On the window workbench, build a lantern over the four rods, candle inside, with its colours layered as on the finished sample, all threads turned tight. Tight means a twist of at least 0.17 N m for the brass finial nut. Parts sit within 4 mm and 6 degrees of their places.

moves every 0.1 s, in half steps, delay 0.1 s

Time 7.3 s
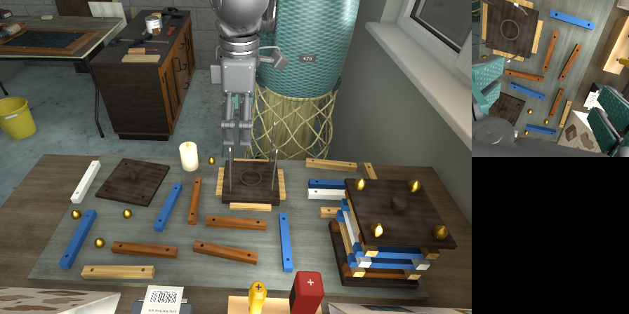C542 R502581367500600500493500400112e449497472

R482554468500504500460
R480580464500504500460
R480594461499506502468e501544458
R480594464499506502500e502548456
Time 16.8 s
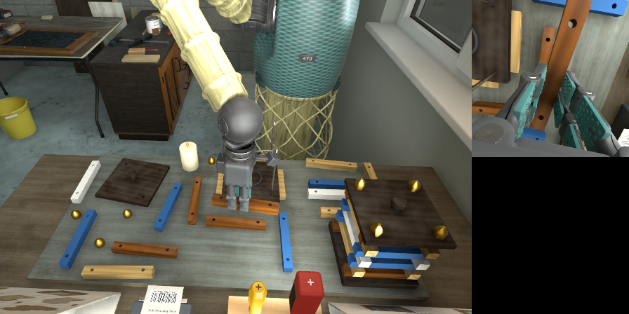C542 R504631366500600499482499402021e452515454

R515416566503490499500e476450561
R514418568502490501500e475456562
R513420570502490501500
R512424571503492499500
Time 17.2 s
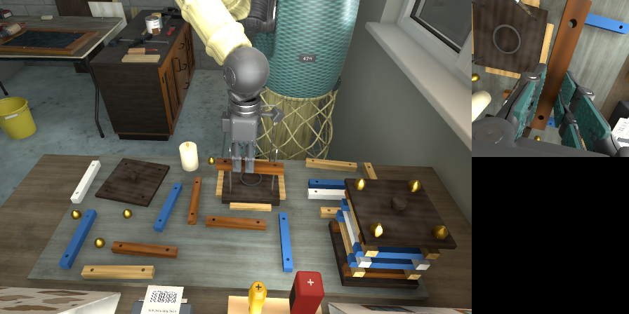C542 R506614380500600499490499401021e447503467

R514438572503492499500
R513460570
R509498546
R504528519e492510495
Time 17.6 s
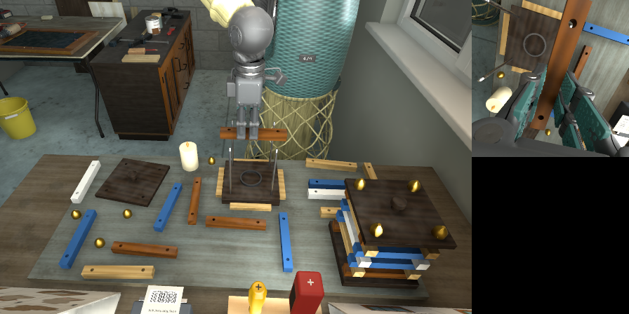C542 R508603394500600499494499400021e443495481

R502530501e493514489
hold
hold
R502496504
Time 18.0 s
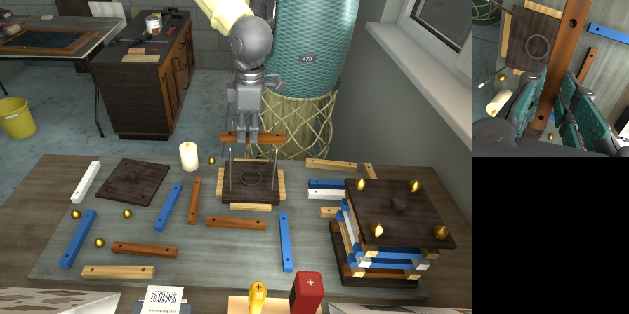C542 R509607396500600500494500400021e442496480

R502500501500498500500
hold
R499500497
R501500494
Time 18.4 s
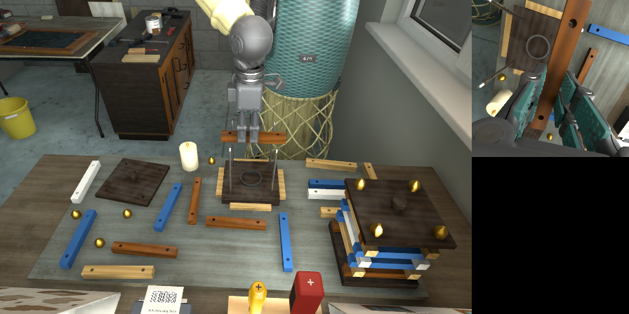C542 R509607396500600500495500400021e442496480

R501504491
R502506489
R500504488
R501502491
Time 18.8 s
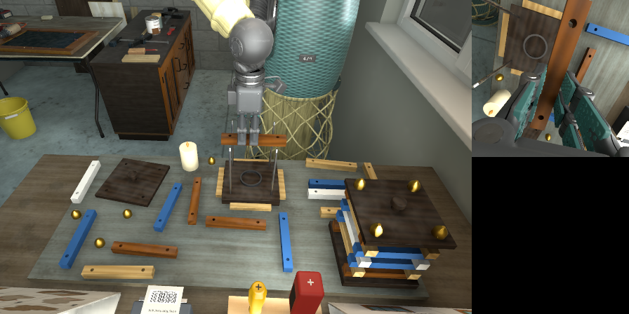C542 R509608394500600500495500400021e442497478

R501504491
R502504489
R501506491
R500508496
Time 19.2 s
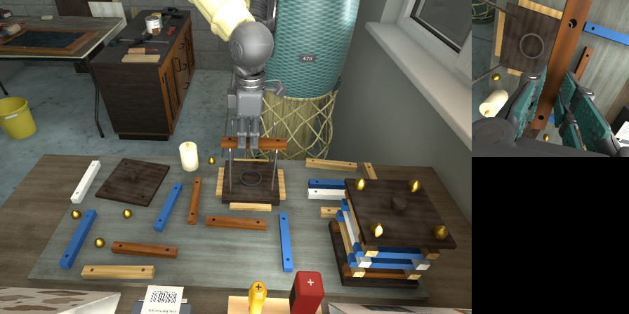C542 R509609392500600500495500400021e443497477

R500508500
R502510501
R502510501
R500510500
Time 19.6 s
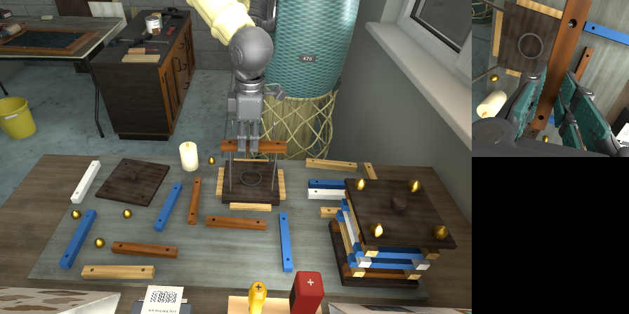C542 R509611392500600500495500400021e443498476

R500510500
R502510501
R502506501
hold
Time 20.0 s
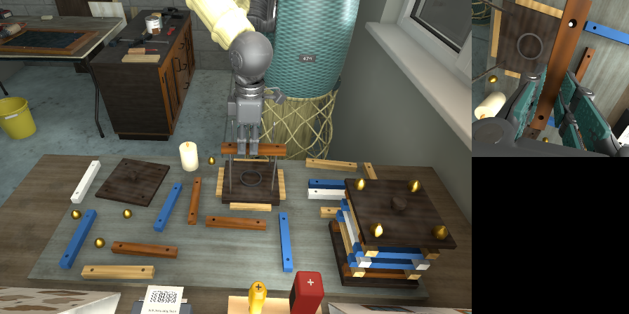C542 R509613392500600500495500400021e444499475

hold
R500524500
R500554500e500520477
R500580500e502530466
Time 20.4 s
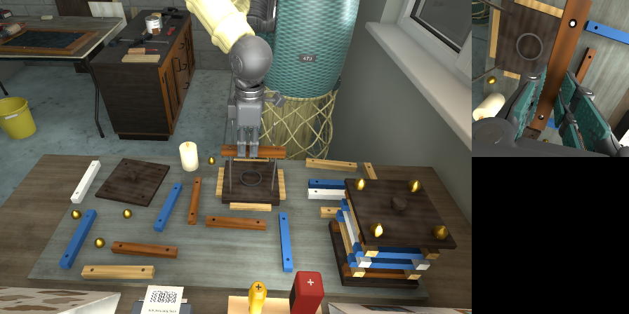C542 R509615392500600500495500400021e444499474

R500592500e506534461
R502600501e509538456
R502600501e512538455
R502590501e512536458
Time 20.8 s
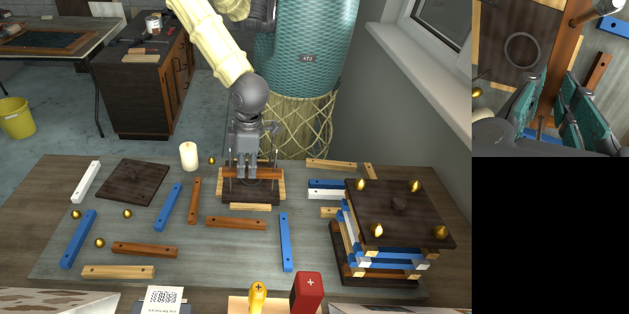C542 R509637392500600501495501400021e445507465

R500576500e510532466
R500554500e509524475
R502536501498500499510e507516485
R502516501499500502508e503508492
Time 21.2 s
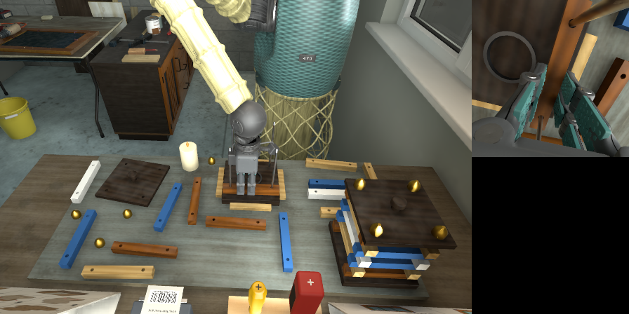C542 R509652392500600500495500400021e448514457

Re501502498
R500498500500500500500
hold
hold
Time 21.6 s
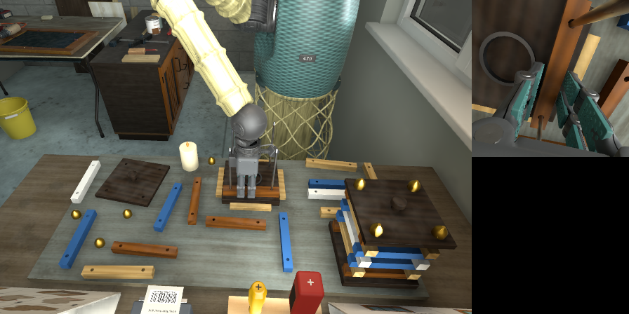C542 R509654392500600500495500400030e448515456

hold
R502472501
R500440500
R500414500
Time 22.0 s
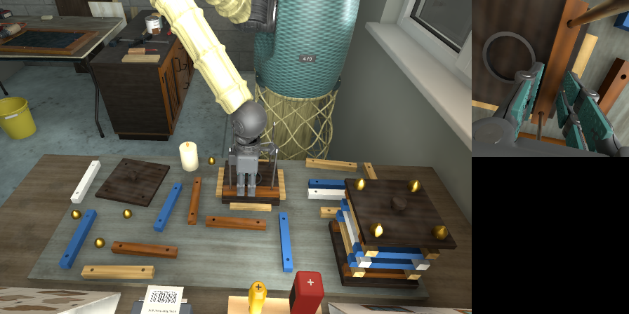C542 R509650392500600500495500400030e448514457

R502402501500500500509e484460544
R501396498e482462548
R499396497e487462546
R497396489e491466541
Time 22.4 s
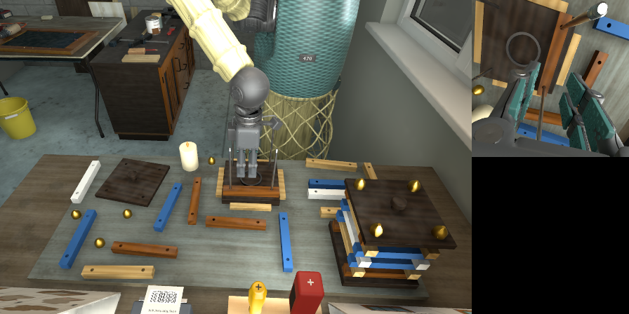C542 R508629391500600500495500400039e445505467

R492398476500502500500e493474533
R479420454
R469450433
R463500423
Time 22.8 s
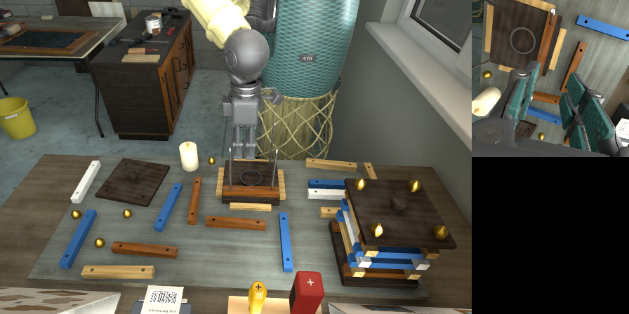C542 R505609385500600500494500400039e443500474

R465544424
R473578441500502500500e505552447
R481594459e503554450
R489604476e505550454
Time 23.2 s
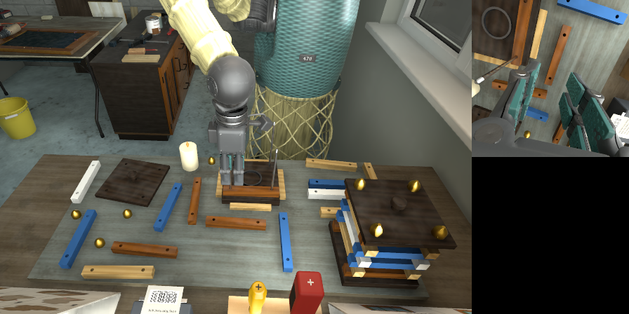C542 R499619370501600501493501400039e445507465

R496606488e507548459
R498604496e507546462
R500596500499502502500e507542467
R502576501
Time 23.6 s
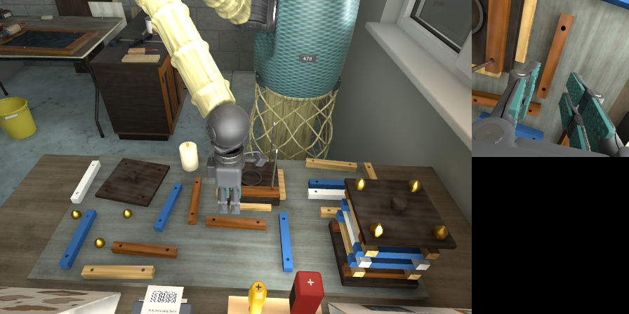C542 R497641367501600501493501400039e446518456

R501556503
R502528501
R502508501
hold
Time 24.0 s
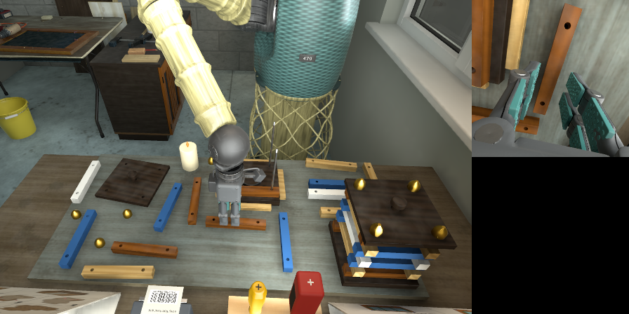C542 R498651367500600501492501400039e448524451

hold
R500518500
R499536502
R499540502
R500532500
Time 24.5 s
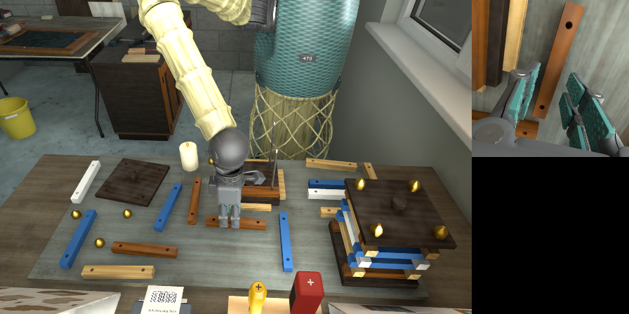C542 R497655368500600500493500400039e448525450

R500516500
R500504500
hold
R502500501500500500462
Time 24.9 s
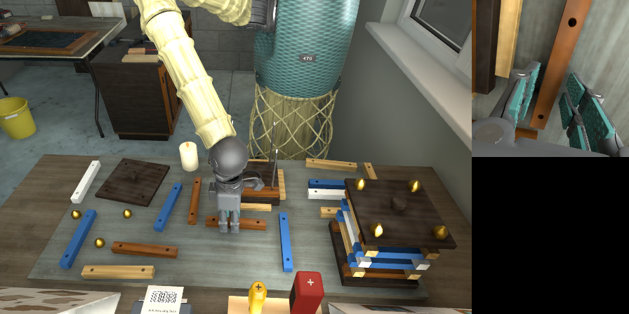C542 R497659368500600500492500400039e449527448

hold
hold
hold
hold
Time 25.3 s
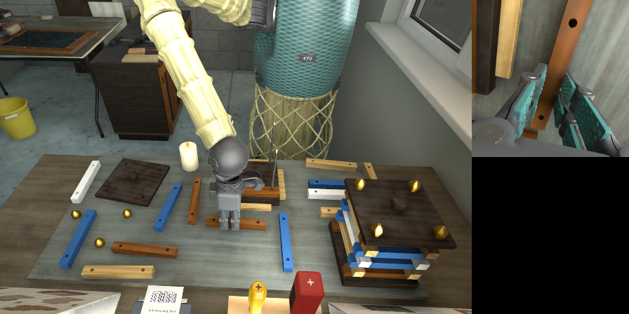C542 R497659368500600500493500400021e449527448

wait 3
R500470500e490490512
R500438500
R500410500
R503400502
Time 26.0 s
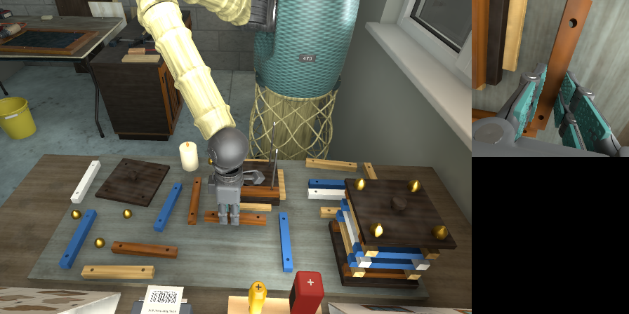C542 R497651368500600500492500400021e448525451

R503394502e490454539
R501392506500498500500e486456541
R502394515e488454545
R508396529e491450549
